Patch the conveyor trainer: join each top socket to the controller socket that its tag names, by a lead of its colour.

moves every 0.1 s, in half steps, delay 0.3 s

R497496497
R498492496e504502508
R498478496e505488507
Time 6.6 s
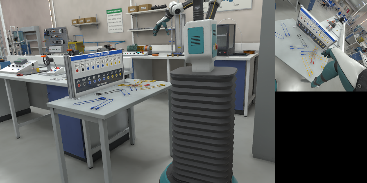C514 R547505722500600500412500547096t515488623i521606624m504606625r487607622l472604602e646440692

R498460496e505468504
R498442496e499446494
R498434496e494434485
R495436496e496440492
R494442498e500448503
R494446498e504454511
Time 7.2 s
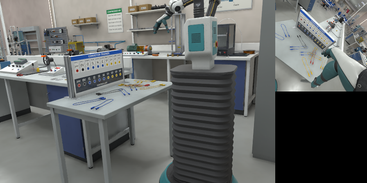C514 R548499722499600500412499547096t515488623i521606624m504606625r487607622l472604602e646434690

R496448499e504452511
R494454498e501454511
R495464496e504464527
R495480496e506484525
Re508500519
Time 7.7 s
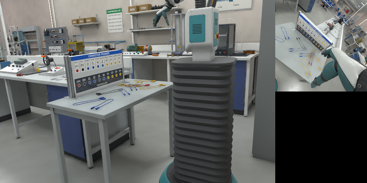C514 R548485722499600500412499547096t515488623i521606624m504606625r487607622l472604602e645419688

hold
hold
hold
hold
Rm500499500
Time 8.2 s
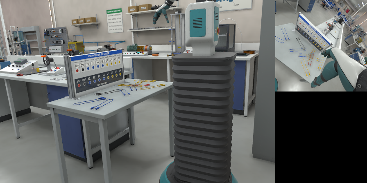C514 R548481722500600500412500547096t515488623i521606624m504606625r487607622l472604602e645414690

Ri498500500m500488501r500494501l500499500
Ri496500500m500457488r500467498l502482507
Ri495500500m502442464r502438474l505451500
Rm502456454r502444453l507437474
Ri498500500m502480465r503469452l505456455
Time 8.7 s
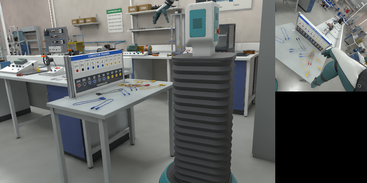C514 R548481722500600500412500547096t515488623i521606624m504603626r487606622l472604602e645414690

Rl503484459
Rm500498493
Rm500499495l501500496
Rr501500498l500500498
R494494501l500500498
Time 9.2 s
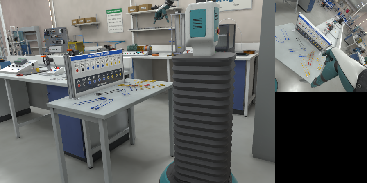C514 R548481722500600500412500547072t515488623i516605624m506544579r490540572l478538567e645414690

R493490502502498501500r500500498
R489486507502496504500r500500497
R488482511502496507500
R488478518502494510500
R486474524504494511500
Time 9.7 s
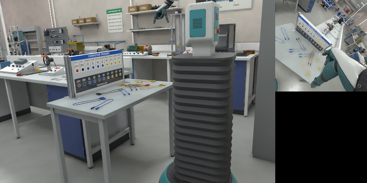C514 R547481723500600500412499547072t515488623i516605624m506543574r490540569l479539560e645414690

R483472530506492512500
R482470535507492513500
R483466540507492516500
R484464546509494518500
R484464554509494520500
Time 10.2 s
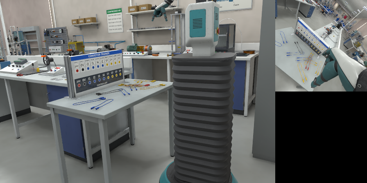C514 R545476728492600503410491543072t515488623i516605624m506543574r490540566l479539560e648419696

R487464561509494520500
R490468566509496520500
R492470571511498522500
R493476576511500522500
R496484582511502522500
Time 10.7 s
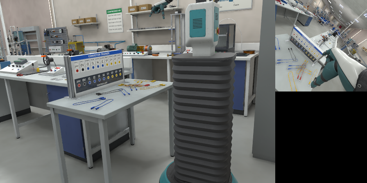C514 R541469740477597508410475536072t515488623i516605624m506543574r490540566l479539560e653432709

R499492587509504520500
R500502590508504519500
R500510592507506516500
R501522591507508516500
R500534590506510515500
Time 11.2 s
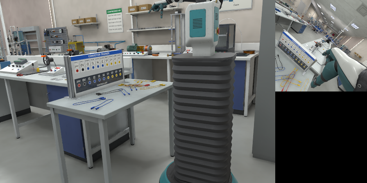C514 R540464759460590515416457534072t515488623i516605624m506543574r490540566l479539560e654453722

R497548587503512513500e461618533
R495558583501512508500e460602521
R491568575501512506500e453608516
R489576568499512504500e450604511
R485584560497512503500
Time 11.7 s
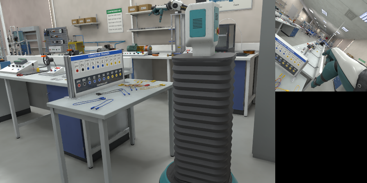C514 R540470782450584522425445537072t515488623i516605624m506543574r490540566l479539560e648478732

R481592552497512500500
R477596541497510497500
R474598533495510496500
R470596522495508496500
R469594513494506495500
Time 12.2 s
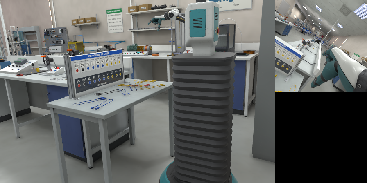C514 R538487797449582525430443544072t515488623i516605624m506543574r490540566l479539560e636502734

R468590505495504493500
R467586499495504493500
R468578492495502493500
R470570489495502493500
R472562487495500493500
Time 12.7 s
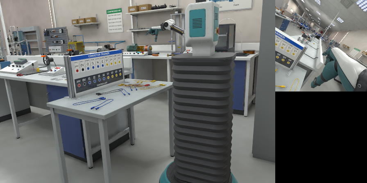C514 R530513804454585524431449551072t515488623i516605624m506543574r490540566l479539560e622519730

R474554484495500493500
R479544485497500495500
R483532486498500496500
R488522490498500496500
R492512491
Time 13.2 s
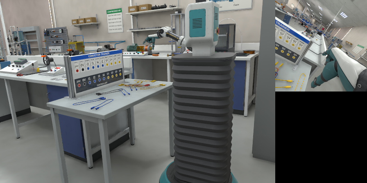C514 R523531803459589520429455554072t515488623i516605624m506543574r490540566l479539560e612528725

hold
hold
hold
hold
hold
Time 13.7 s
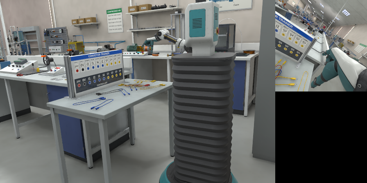C514 R520537801461590519428457555072t515488623i516605624m506543574r490540566l479539560e608531723

R501494496
R502492494
R502492494
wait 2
R497508482498498496500t500503501i500497501
R493526464495494491500t500512501i500489501
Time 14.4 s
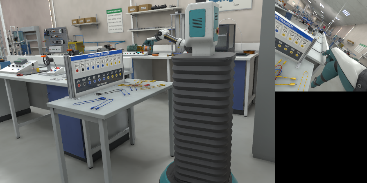C514 R521536800461590519428457555072t515488623i516605624m506543574r490540566l479539560e608531723

R487554449490492487500i500489501
R488574444487492484500t500512500i500487497
R487592443484494482500t500509496i499487489
R486600445483496483500t500511490i500486483
R483604445483498483500t501512483i501489486
R484606446483498486500t501509486i502490493
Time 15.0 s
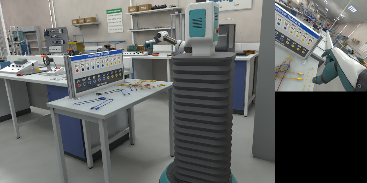C514 R519546793467594513423466554053t515500624i516592625m506543574r490540566l479539560e607535720

R484606446484498485500t501511491i502490498
R486606447484500485500t500510497i501488500
R485604449486500486500t501512499i500495500
R483606451487502487500t501509500i501495500
R482606455490502490500
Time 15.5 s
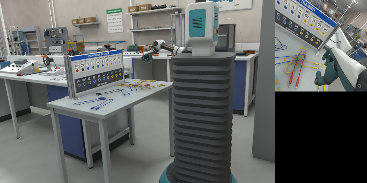C514 R516572780480598498418484555026t517517607i517572608m506543574r490540566l479539560e601543711

R481600459492504491500t500497499i501495498
R483586471498504493500t500505496i502488494m500500498r500501498l500500498
R484566479t500501500i499500500m500500501r500501500l501500500
R490536490m500500501
Rt500499502l500500501
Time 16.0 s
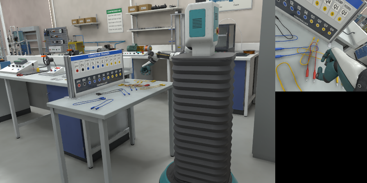C514 R512597769490599488418498557009t518529607i518563608m506543574r490540566l479539560e591548702

R501498498
hold
hold
R500496497
R498498496
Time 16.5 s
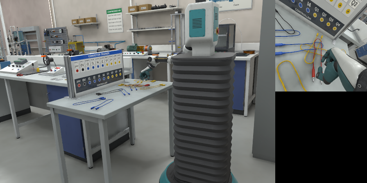C514 R510607766491599489419500558008t517530607i518563608m506543574r490541566l479539560e587548699

R493504487
R486514479
R481524469
R478528467
R476530466
R480532468
R483532473
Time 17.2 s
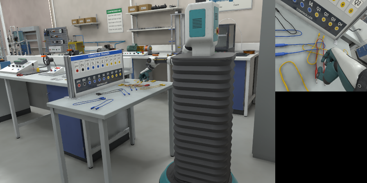C514 R508610764491599489419500558008t517530607i518563608m506543574r490541566l478539560e585549697

R488530480
R491524485
R496516492
R499508494
hold
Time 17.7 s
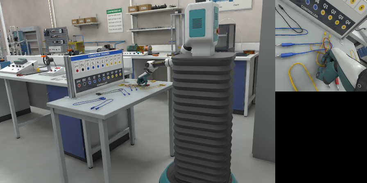C514 R503618757491599489418500558008t517530607i518563608m506543574r490541566l478539560e580549693

hold
hold
hold
R501504496t500504501i500496501
R501506496
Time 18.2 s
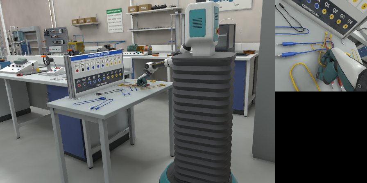C514 R502620756491599489419499558007t517531606i518563607m506543574r490541566l478539560e579548693

Ri501495500
Rt500503500i501495500
R504508495i501495500
Rt500498500i500495500
Rt500496501i500496501
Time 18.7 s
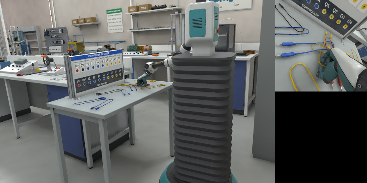C514 R502620757491599489419499558002t517534606i518559608m506543574r490541566l478539560e579548693

Ri500496501
Ri500496500
Ri501496500
Ri501496500
hold
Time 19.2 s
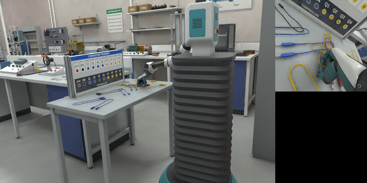C514 R502620757491599489419499558000t518533605i519553607m506543574r490541566l478539560e578548693

Rt500502500i500499499
Rt501506498i501495497m500500497r500500497l501500498
Rt501511496i501491494
Rt501510496m500500497l501500497
R502504494t501510497i500491495m500500497r500500497l501500497
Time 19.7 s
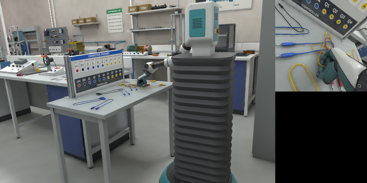C514 R502620757491599489419499558000t518534605i520550607m506543574r490541566l479539560e578548693

R504500495m500500497
R508492493m500500497r500500497l500500497
R516480490t501510496i502490494m500500497r499500497
R525464484m500500497l500500498
R536454475t501509496m500500497r500501497l500501498
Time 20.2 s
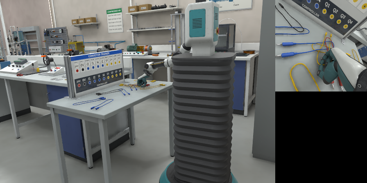C514 R502620756491599489419499558000t518537605i520549607m506543569r491540561l480539556e578548693

R538456472t500506498i501493496m500500497
R525472479t500504499i501494497r500501498l500501498
Rt500506498i501493496m500501498r499501498l500501499
R500496497t500505498i500494496l500501499
Rm500501499r500501499l500501499
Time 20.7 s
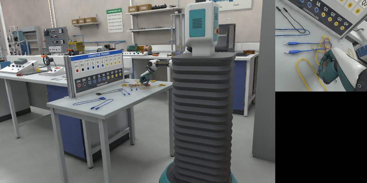C514 R509613752491599489419499558000t518536606i520549607m506543564r490541557l479540552e589555689

Rm500501499r500502499
hold
hold
hold
R519488482
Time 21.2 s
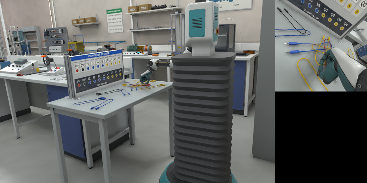C514 R509612752491599489419500558000t518536606i520549608m506545563r490543556l478541551e591555689

R538482466
R555480451
R556484450
R556490450t501507497i501493495
R553496450t501508496i501492494
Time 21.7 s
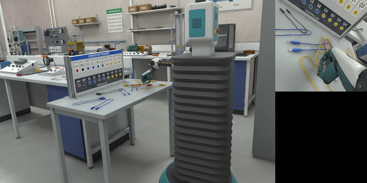C514 R513611748491599489419499558000t518536606i520549608m506545562r490543555l478541551e595558687

R551498449t500505498i501494496
R553498447
R553500450
R555502451
R555506451
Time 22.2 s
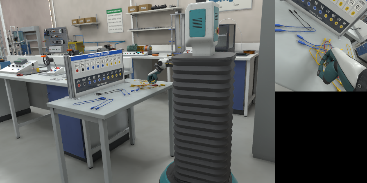C514 R526610737491599489419499558000t518536606i519549607m506545562r490543555l478541551e612562680

R553510450
R550516451
R548520454
R541522461
R534518468
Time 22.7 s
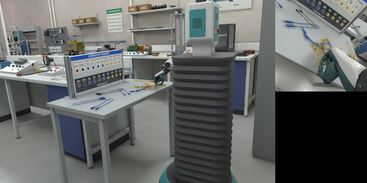C514 R539611726491599489419499558000t518536606i519549608m506545562r490543555l478541551e627563672

R521512481
R508504491
hold
hold
hold
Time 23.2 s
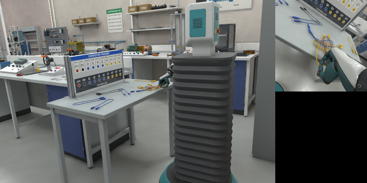C514 R547616718491599489419499558000t518536606i519549608m506545562r490543555l478541551e637562664

hold
hold
R497498500
R494500501
hold
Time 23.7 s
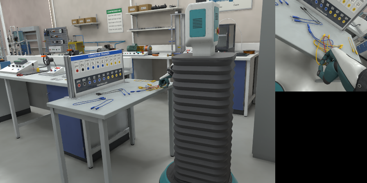C514 R547616718491599489419499558000t518536606i519549608m506545562r490543555l478541551e637562664

hold
hold
hold
hold
hold
hold
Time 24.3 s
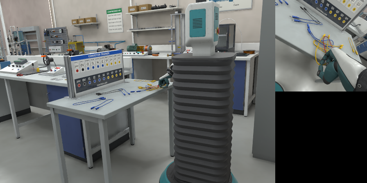C514 R547616718491599489419499558000t518536606i519549608m506545562r490543555l478541551e636562664

hold
hold
Rt500504498i501496497m500500501r500500501l500500501
Rt500498500i500505499m500500502r500499502l500500503
Rt499491500i498516500m500499506r500499505l501498507
R500496500t499488501i497520501m500499510r500498505l501498505
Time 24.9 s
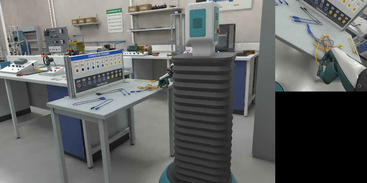C514 R547616718491599489419499558000t518536606i519549608m506545562r490543555l478541551e636562664

Rt500489501i498517501m500499508
Ri499508500m500500506r500500502l500500502
Rt500498500r500500502
hold
R496498499i500499500r500500502l501500502
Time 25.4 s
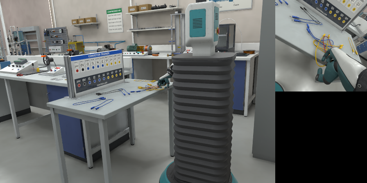C514 R547616719491599489419499558017t517524606i517570608m506544572r490541561l478539557e637562664

R494498501r500500502
R492498504
R487496507r500499501
R480496512r500499501
R473494517
R469490519
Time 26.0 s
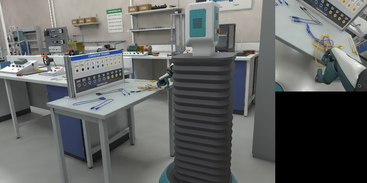C514 R546616719491599489419499558018t517524606i517570608m506544574r490541565l479539560e636563665

R469482519r500500501
R473474517
R479462514
R487450507
R496440502
